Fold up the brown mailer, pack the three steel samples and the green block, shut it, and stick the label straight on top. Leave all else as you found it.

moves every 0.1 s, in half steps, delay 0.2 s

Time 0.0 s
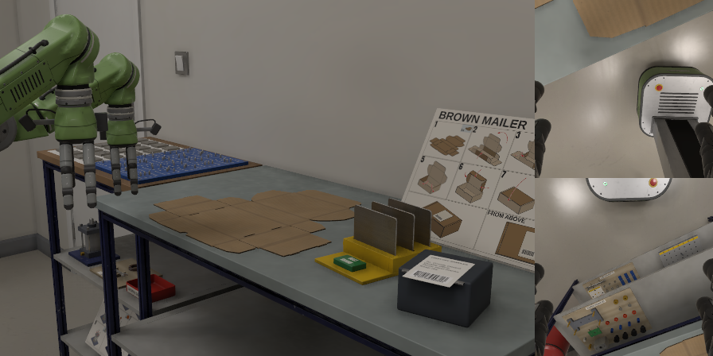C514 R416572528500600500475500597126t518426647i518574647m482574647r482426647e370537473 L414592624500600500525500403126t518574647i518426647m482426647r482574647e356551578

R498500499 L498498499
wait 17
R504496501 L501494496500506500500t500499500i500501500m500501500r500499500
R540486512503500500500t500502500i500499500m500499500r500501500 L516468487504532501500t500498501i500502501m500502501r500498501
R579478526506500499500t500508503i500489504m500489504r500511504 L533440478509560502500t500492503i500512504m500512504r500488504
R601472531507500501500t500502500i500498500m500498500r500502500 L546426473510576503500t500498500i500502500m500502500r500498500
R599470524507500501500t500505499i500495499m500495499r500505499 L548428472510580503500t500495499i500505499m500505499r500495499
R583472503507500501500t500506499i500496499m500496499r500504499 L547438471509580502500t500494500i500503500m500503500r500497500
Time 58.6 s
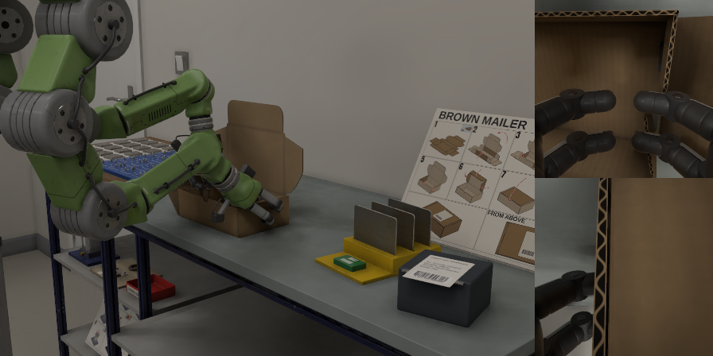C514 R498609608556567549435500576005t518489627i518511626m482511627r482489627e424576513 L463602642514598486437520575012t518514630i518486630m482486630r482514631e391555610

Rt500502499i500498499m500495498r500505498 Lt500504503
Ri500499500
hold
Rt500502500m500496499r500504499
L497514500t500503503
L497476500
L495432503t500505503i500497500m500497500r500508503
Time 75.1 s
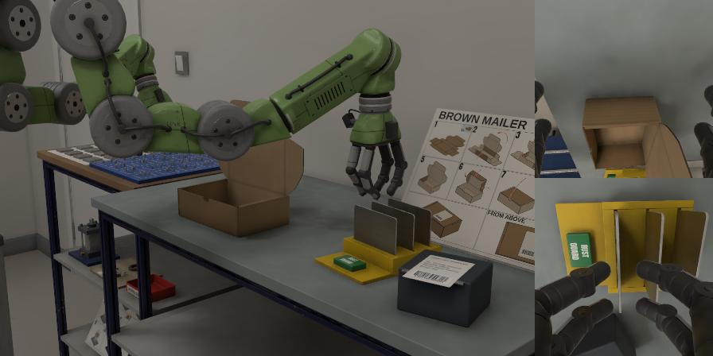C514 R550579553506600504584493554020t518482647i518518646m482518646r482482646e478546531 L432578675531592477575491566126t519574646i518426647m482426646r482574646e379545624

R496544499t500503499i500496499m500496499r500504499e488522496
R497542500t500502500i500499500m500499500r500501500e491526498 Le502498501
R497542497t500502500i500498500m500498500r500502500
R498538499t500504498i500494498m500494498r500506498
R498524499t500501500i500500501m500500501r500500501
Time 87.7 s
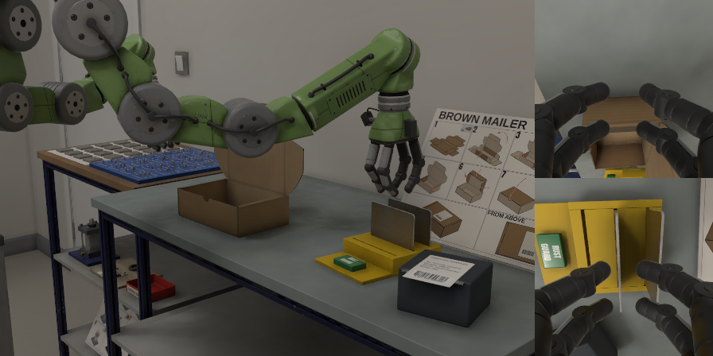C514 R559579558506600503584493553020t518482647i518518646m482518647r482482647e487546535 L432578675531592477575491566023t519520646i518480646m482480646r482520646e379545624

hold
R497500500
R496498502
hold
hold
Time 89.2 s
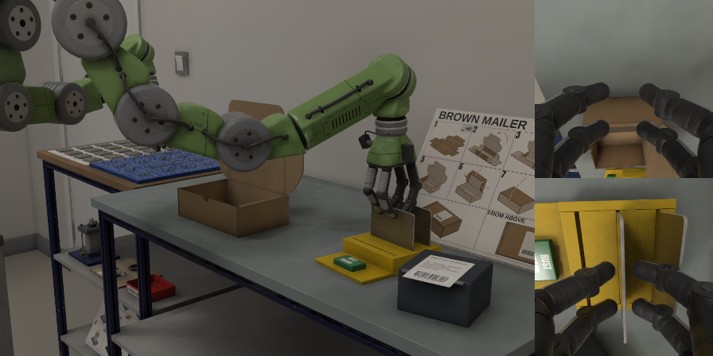C514 R559591558506600503584493554011t518486646i518514645m482513645r482487646e485552534 L432578675531592477575491566023t519520646i518480646m482480646r482520646e379545624

Rt500500501i500500501m500500501r500500501
Rt500502501i500498501m500498501r500502501
Rt500504500i500496500m500496500r500504500
Rt500505500i500495500m500496500r500505500
Rt500504500i500495500m500495500r500505500
Rt500504500i500495500r500505500
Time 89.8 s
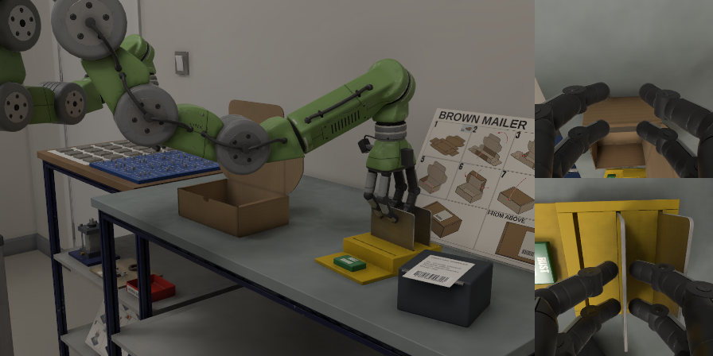C514 R558592558506600503584493554006t519489646i518512646m482511646r482490647e484553534 L432578675531592477575491566023t519520646i518480646m482480646r482520646e379545624

Rt500501500i500499500m500499500r500501500
Rt500503498i500494497m500494497r500506497
Rt500507496i500489494m500489494r500511494
Rt500509496i500487494m500487494r500514493
hold
hold
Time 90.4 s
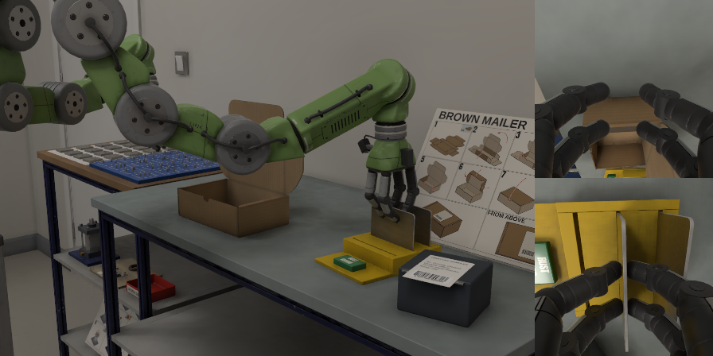C514 R558593558506600503584493554000t519493646i518508646m482508646r482493647e484553534 L432578675531592477575491566023t519520646i518480646m482480646r482520646e379545624

hold
R498496499m500488494
Rt500507496
hold
R497496497
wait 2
R498472499
R498448499
R498422499503500497500
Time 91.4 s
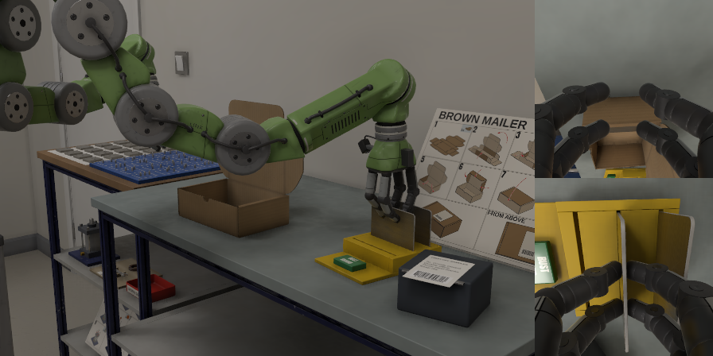C514 R558592558506600503584493554000t519493646i518507646m482507646r482493646e484553534 L432578675531592477575491566023t519520646i518480646m482480646r482520646e379545624

R493410499504498495500
R482400503506488489500
R468406508506474487500
R449438515506456487500
R435470522504444488500
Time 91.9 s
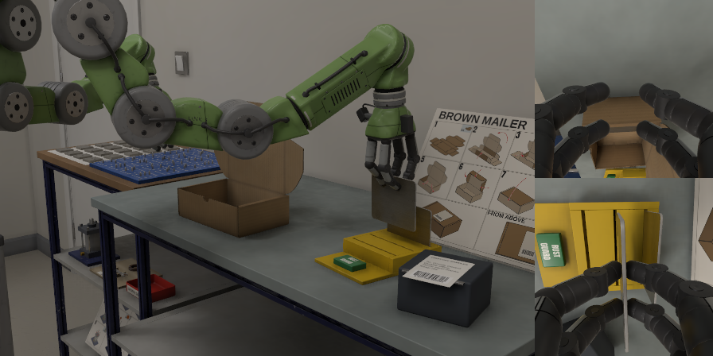C514 R557572559511599507580486558000t519493646i518507646m482507646r482493646e483544534 L432578675531592477575491566023t519520646i518480646m482480646r482520646e379545624

R429494524503436487500
R429498524503434487500
R429502524503434487500
R429502524503434487500
R429502524503434487500
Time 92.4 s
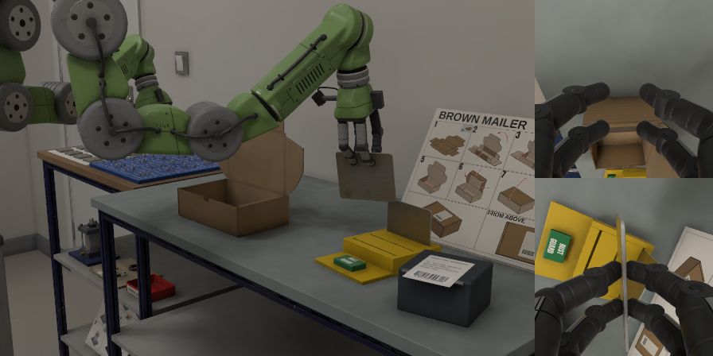C514 R541566565517597519540476589000t519493646i518507646m482507646r482493646e468549531 L432578675531592477575491566023t519520646i518480646m482480646r482520646e379545624

R429500524503434487500
R429500524502434488500
R427502526502432488500
R426502528504432488500
R425502532504434488500
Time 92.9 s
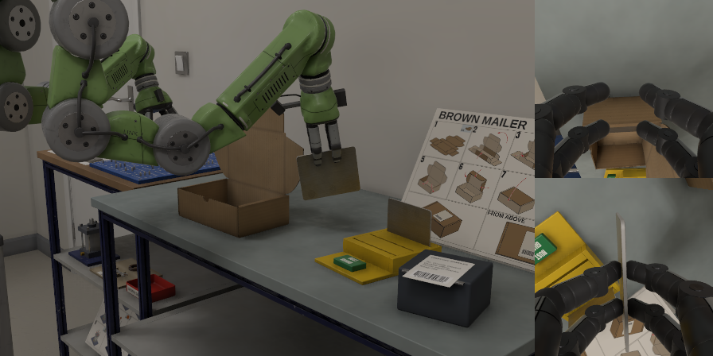C514 R523567572515594530482473594000t519493646i518507646m482507646r482493646e455552528 L432578675531592477575491566023t519520646i518480646m482480646r482520646e379545624

R421502544505438491500
R416502558504446495500
R422502573503462503500
R429502584501478508500
R434504591500490513500
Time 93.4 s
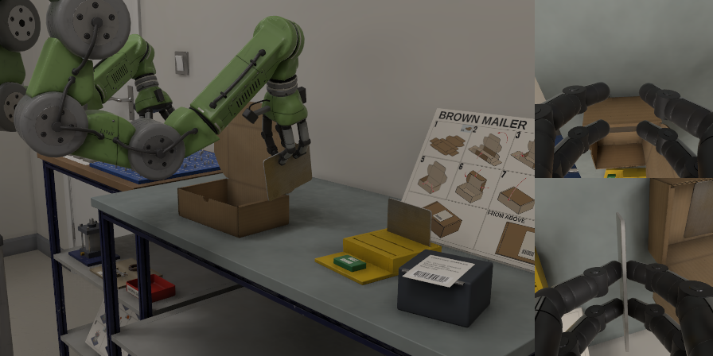C514 R503567584504592538435474571000t519493646i518507646m482507646r482493646e446554528 L432578675531592477575491566023t519520646i518480646m482480646r482520646e379545624

R437504593501496514500
R440504593501498514500
R440504593502498517500
R441512591499498520500
R444522591497500523500
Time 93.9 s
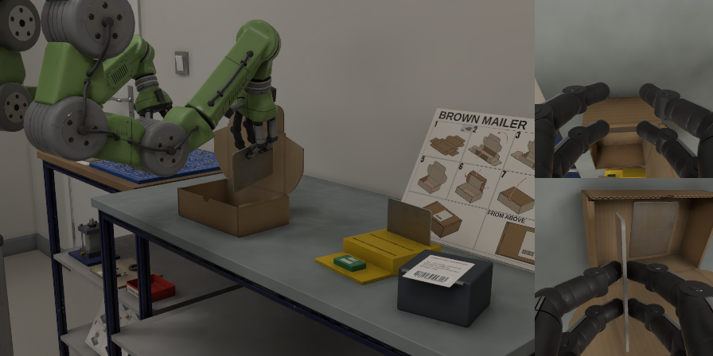C514 R487569608491592538433467566000t519493646i518507646m482507646r482493646e448555540 L432578675531592477575491566023t519520646i518480646m482480646r482520646e379545624

R448532592493500525500
R455534587493500525500
R471520554496500517500
hold
R498496496
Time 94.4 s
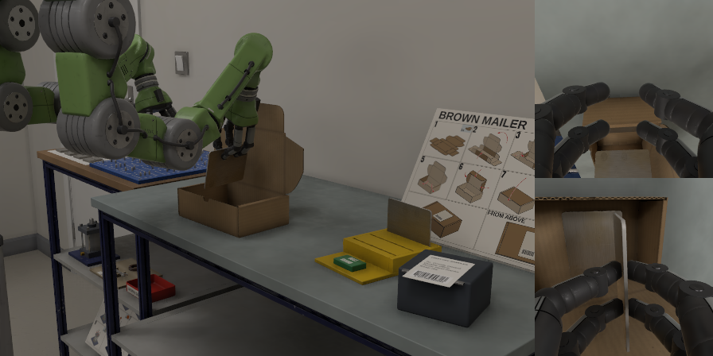C514 R474576629474591532439459567000t519493646i518507646m482507646r482493646e452556553 L432578675531592477575491566023t519520646i518480646m482480646r482520646e379545624

hold
hold
hold
R503500500
hold
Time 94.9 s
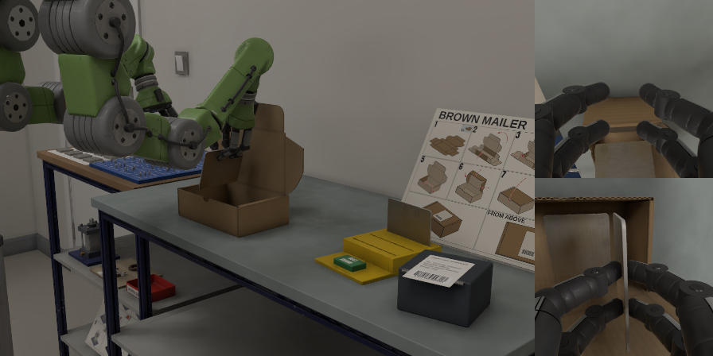C514 R473577632471590532440457567000t519493646i518507646m482507646r482493646e453556555 L431578675531592477575491566023t519520646i518480646m482480646r482520646e379545624

R503498497
hold
hold
Re490468487
hold
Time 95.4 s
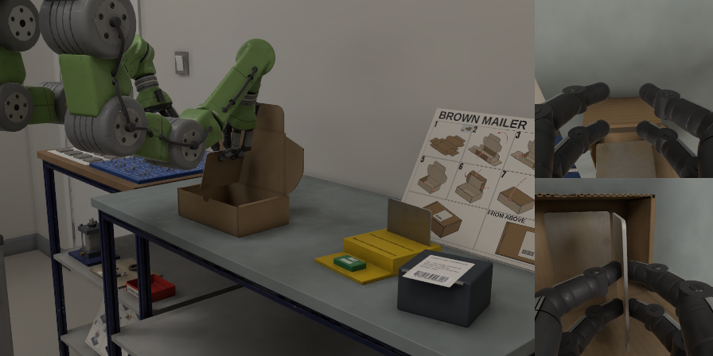C514 R473577632471590532440457567000t519493646i518507646m482507646r482493646e453556555 L432578675531592477575491566023t519520646i518480646m482480646r482520646e379545624

hold
R498526499
R498556496
R498572496
R501566496
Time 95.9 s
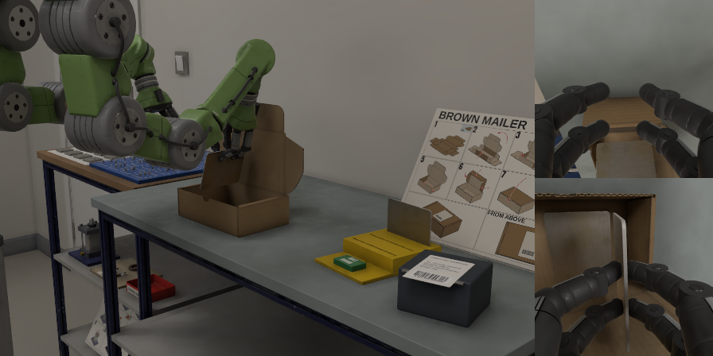C514 R473579632471590532440457567000t519493646i518507646m482507646r482493646e453557555 L432578675531592477575491566023t519520646i518480646m482480646r482520646e379545624

R501550496
R505538491
R512528482
R521528471
R526532467
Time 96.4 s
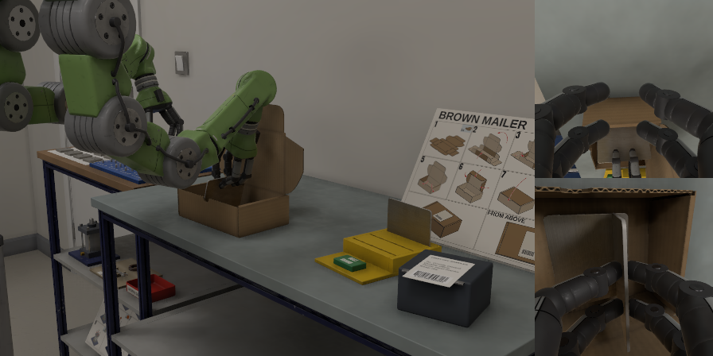C514 R474595632471590532440457567000t519493646i518507646m482507646r482493646e451565552 L432578675531592477575491566023t519520646i518480646m482480646r482520646e379545624

R522540469t500506498i500492496m500492497r500511495
R511532483t500502499i500497499m500497499r500504498
R501518496497500497500t500501499i500501500m500501500r500501499
R496512502t500501499i500502501m500502501r500501499
R493512505495500496500t500503498i500501500m500501500r500503498
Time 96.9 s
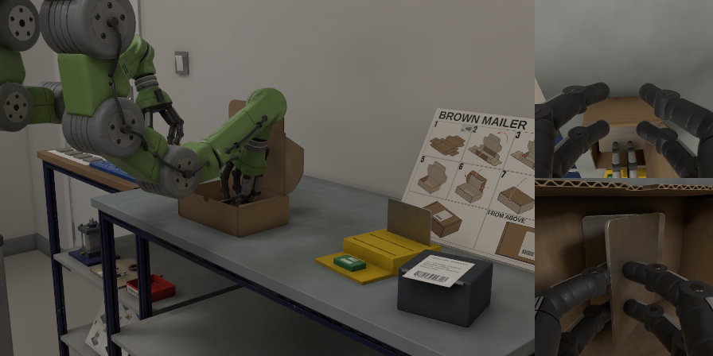C514 R479603626471590533440456567002t519489647i518507645m482507645r482490648e451568547 L432578675531592477575491566023t519520646i518480646m482480646r482520646e379545624

R493510505t500503498m500501500r500502498
R495512503498500496500t500501498i500503500m500503500r500499499
R500524497t500494498i500511500m500511500r500491498
R505534491t500493498i500512500m500513500r500489498
R513526484t500493499i500511500m500511501r500490499
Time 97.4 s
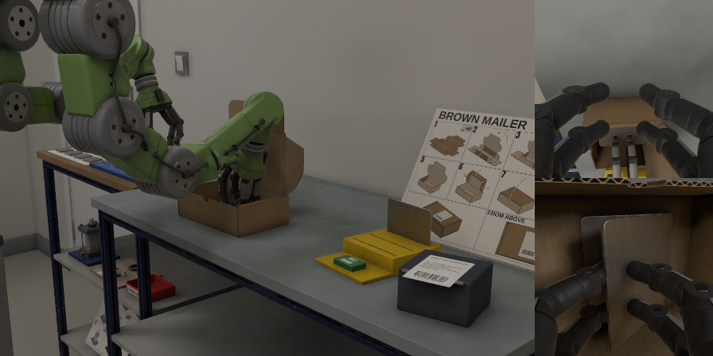C514 R478606627473591531439459568009t519486647i518511646m482510646r482488647e450568548 L432578675531592477575491566023t519520646i518480646m482480646r482520646e379545624

R518508478t500497500i500503501m500503501r500494500
R519504474t500497502r500497501
R517502475t500499501i500496499m500497499r500500501
R511500483t500503499i500491497m500492497r500508498
R505500491t500507498i500487495m500487495r500513496
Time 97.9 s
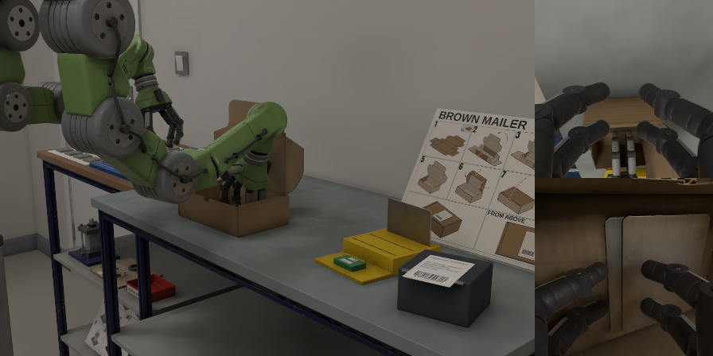C514 R481611623473591531439459568025t519481645i518522647m482522647r482478645e450570545 L431578675531592477575491566023t519520646i518480646m482480646r482520646e379545624

Rm500489497 L500498497
Rt500505499i500493498m500493498r500507498
Rt500493503i500510504m500509504r500491504
Rt500492503m500511504
R498498499
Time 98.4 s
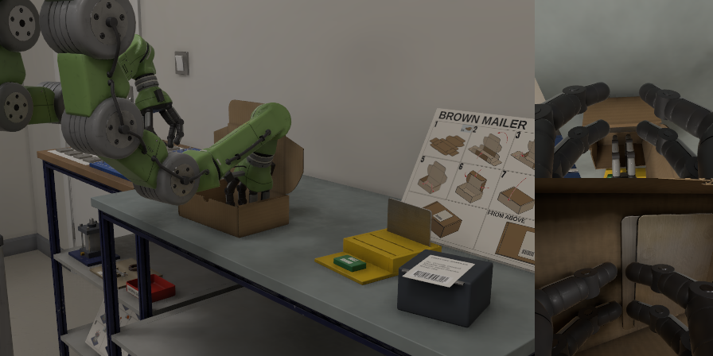C514 R483611621473591530439460568005t519488644i518509642m482509642r482491642e451570545 L432578675531592477575491566023t519520646i518480646m482480646r482520646e379545624

R498498499
Rt500497501
hold
Rt500497501
Rt500496501
R500474497497500497500
R498430499491500492500
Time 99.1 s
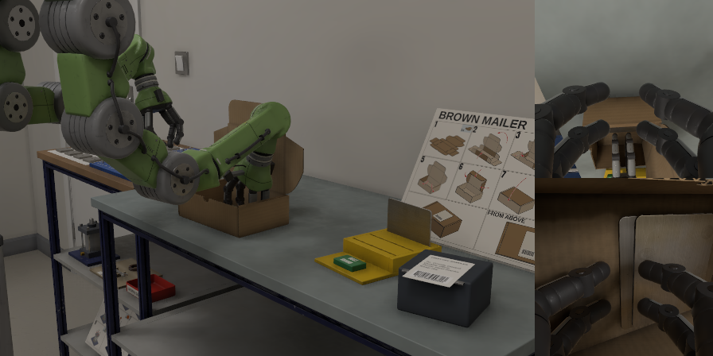C514 R482611622473591530439460568022t519482646i518520646m482519646r482480646e451570545 L432578675531592477575491566023t519520646i518480646m482480646r482520646e379545624

R500394497487500487500t500499500
R499384494486500486500t500501500
R513400472489500486500t500503499i500497499m500498499r500503499
R534430440494500485500t500506498i500492498m500492498r500508498
R551460412499500486500t500501500i500499500m500499500r500501500
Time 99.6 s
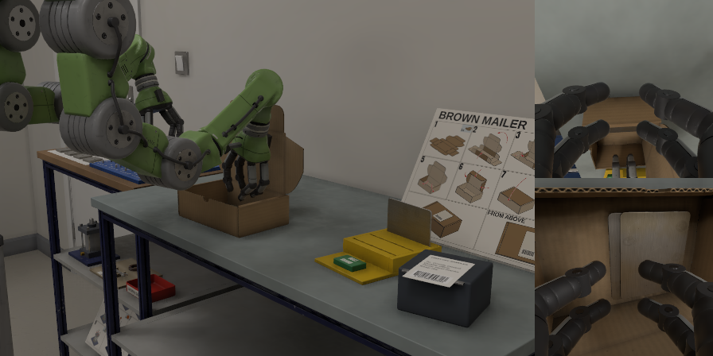C514 R483590620482596523436471572025t519479647i518520646m482519646r482480646e452560549 L432578675531592477575491566023t519520646i518480646m482480646r482520646e379545624

R559474401501500486500t500504499i500495499m500495499r500505499
R561480400503500487500t500499501i500503501m500503501r500497501
R561482400504500485500m500503501r500497501
R562484401503504487500t500499501m500503501r500497501
R566484406502512488500
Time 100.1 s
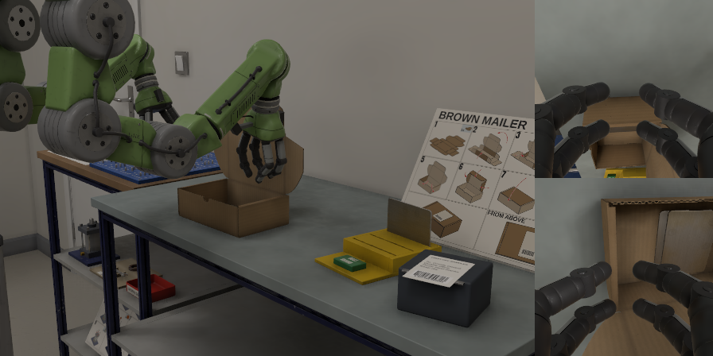C514 R495582601493597523434478572016t519483646i518515645m482515645r482485645e450557539 L432578675531592477575491566023t519520646i518480646m482480646r482520646e379545624

R575486417499526492500
R584492432497544497500
R587496450497558503500
R587498465495564506500
R581498476497566507500
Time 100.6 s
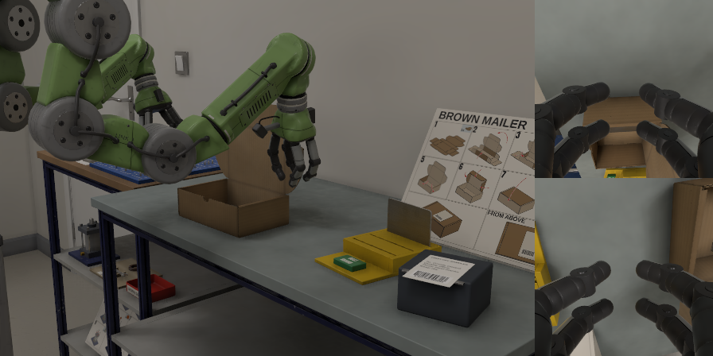C514 R516578578506597524451481585020t519482647i518518646m482518646r482482646e455556531 L431578675531592477575491566023t519520646i518480646m482480646r482520646e379545624

R579498479497568507500
R576498479497568507500
R577498478495568509500
R578498481497568507500
R578498481497568507500
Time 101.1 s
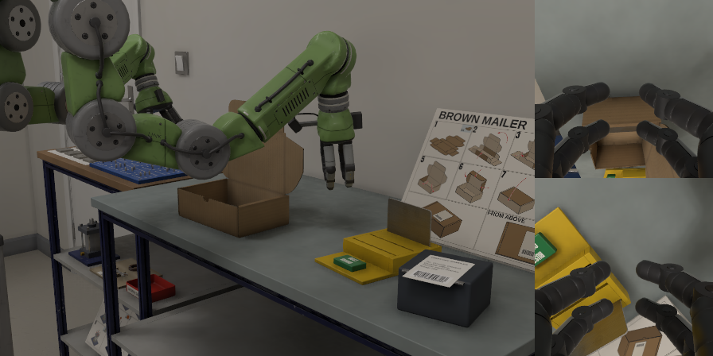C514 R537578572509598516508483598020t519482647i518518646m482518646r482482646e471554535 L432578675531592477575491566023t519520646i518480646m482480646r482520646e379545624

R578498481497568507500
R578498481497568507500
R579498479497568507500
R578498481497568507500
R561496485497554503500
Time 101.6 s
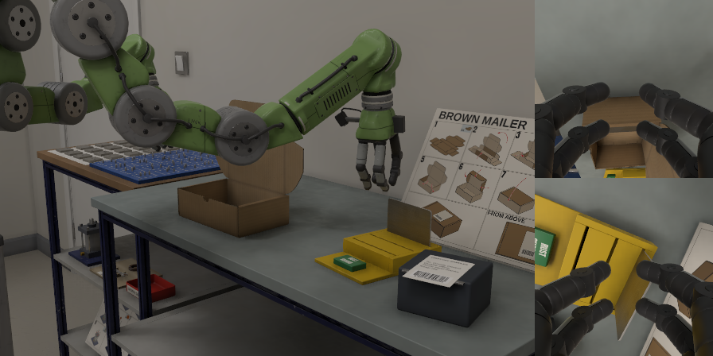C514 R558579567507599507564490577020t519482647i518518646m482518646r482482646e489547538 L432578675531592477575491566023t519520646i518480646m482480646r482520646e379545624

R529496493500528500500
hold
R496496499
hold
R497508500i500499500
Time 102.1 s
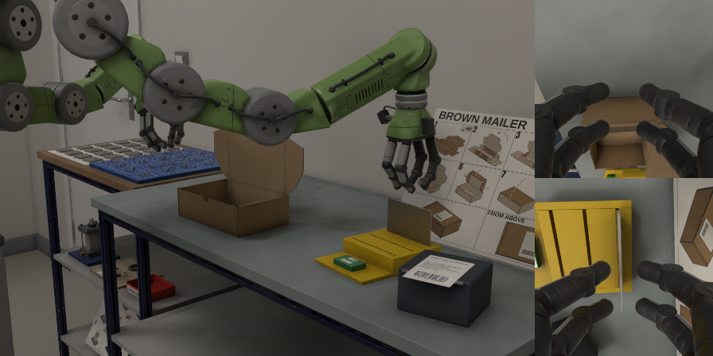C514 R568579564505600504584493554020t519482647i518518646m482518646r482482646e495542539 L432578675531592477575491566023t519520646i518480646m482480646r482520646e379545623

R497530500
R497542500500502500500t500501500m500499500r500501500
R497544497t500505498i500495498m500494498r500506498
R497540497t500502500i500499500m500499500r500501500
R497540497t500501500i500499500m500499500r500501500
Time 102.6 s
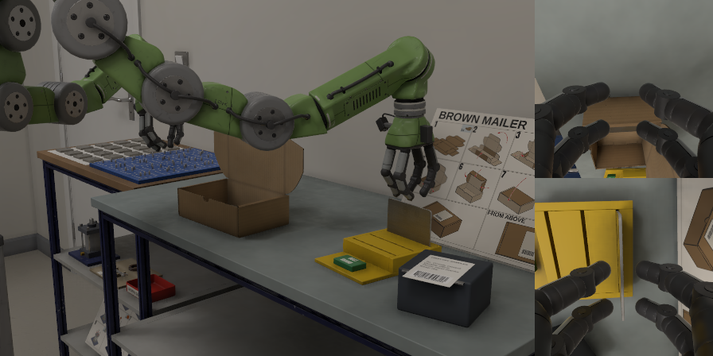C514 R568584564506600504584493554019t519482647i518517646m482518646r482482646e494544539 L432578675531592477575491566023t519520646i518480646m482480646r482520646e379545624

R496530499t500503499i500495499m500496499r500505499
Rt500499500i500501500m500501500r500499500
R497502500t500503499i500497499m500496499r500504499
Rt500499501i500501501m500501501r500498501
Rt500503501i500498501m500498501r500502501
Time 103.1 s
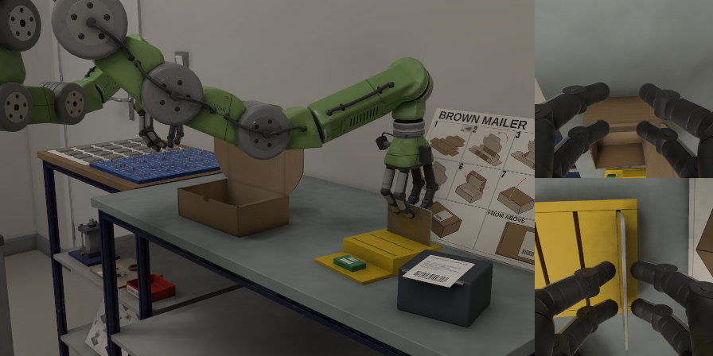C514 R568592564506600504584493553011t519486645i518513645m482513645r482487645e493547538 L432578675531592477575491566023t519520646i518480646m482480646r482520646e379545624

Ri500498501m500498501r500502501
Rt500504501i500497501m500497501r500504501
Rt500505500i500496500m500496500r500504500
Rt500505500i500495500m500496500r500505500
Rt500506500i500495500m500495500r500505500
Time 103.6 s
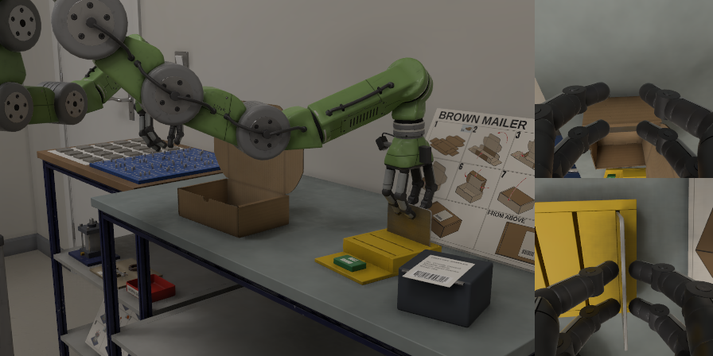C514 R568592564506600504584493553006t519489647i518512647m482511647r482489647e493547538 L432578675531592477575491566023t519520646i518480646m482480646r482520646e379545624

Rt500501500i500495500m500495500r500505500
Rt500503498i500496498m500496498r500503498
Rt500507496i500491495m500491495r500508495
Rt500511495i500487493m500487493r500513493
Rt500510495i500488494m500488494
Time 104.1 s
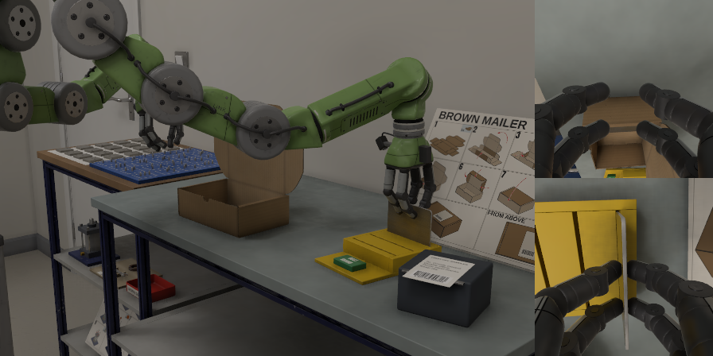C514 R568592564506600504584493553000t519493647i518508646m482508646r482493646e493548538 L432578675531592477575491566023t519520646i518480646m482480646r482520646e379545624

hold
Rr500511495
R496496499
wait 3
R496472499
R496448499
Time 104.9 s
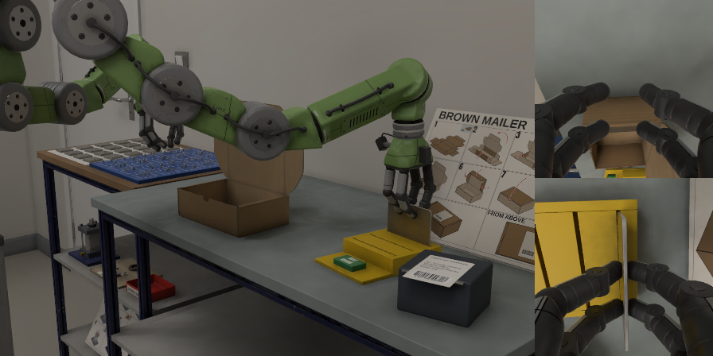C514 R568592564506600504584493553000t519494646i518508646m482508646r482493646e493548538 L432578675531592477575491566023t519520646i518480646m482480646r482520646e379545624

R497420500503500497500
R493406499502498494500
R482398500506488489500
R465406505507476488500
R443438510506458487500
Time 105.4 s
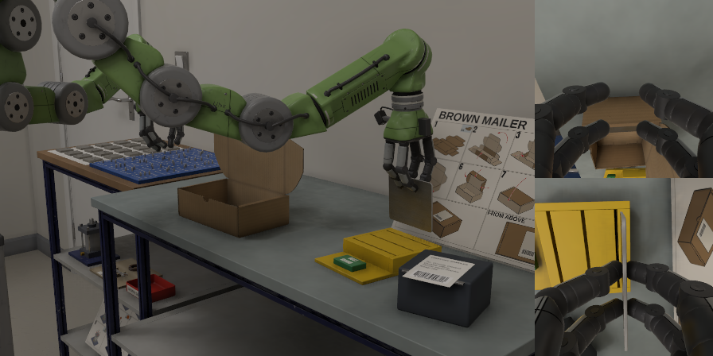C514 R567574565510599506582488556000t519494646i518508646m482508646r482493646e493543538 L432578675531592477575491566023t519520646i518480646m482480646r482520646e379545624

R423472515503442487500
R412494516503434487500
R414498517503434487500
R414500517502434488500
R415502516502434488500
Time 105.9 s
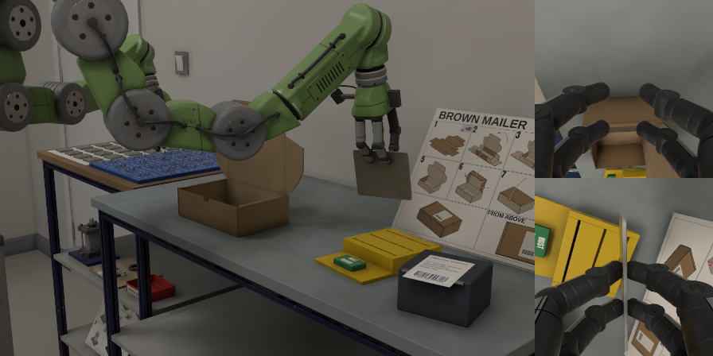C514 R551566568517597516550477583000t519494646i518508646m482508646r482493646e482547536 L432578675531592477575491566023t519520646i518480646m482480646r482520646e379545624

R415502516502434488500
R416502517504432488500
R416500517504432488500
R416500517502434488500
R415500519502434488500
